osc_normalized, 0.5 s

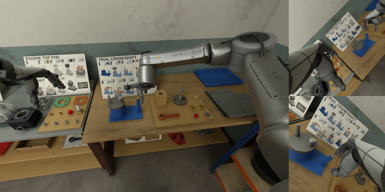R 647 -94 163, 1 0 -100, 100 -5 1, 49, tips 14 20 134, 25 87 136, 7 83 136, -11 44 72. L 549 271 324, 0 0 -100, -94 34 0, 104, tips 9 10 133, 25 -112 135, 6 -113 135, -11 -113 131. Base. Camera 138 -15 631, 73 -14 -66, -19 -98 0

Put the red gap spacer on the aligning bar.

[-0.178, -0.714, -0.157, 0.000, 0.000, 0.000, 0.21, 0.000, -0.010, 0.007, 0.000, -0.023, 0.000, 0.000, -0.007, -0.006, 0.006, 0.000, -0.001, 0.000, -0.002, 0.001, 0.000, 0.000, 0.000, -1.00, 0.000, 0.000, 0.000, 0.000, 0.000, 0.000, 0.000, 0.000, 0.000, 0.000, 0.000, 0.000, 0.000, 0.000, 0.000]
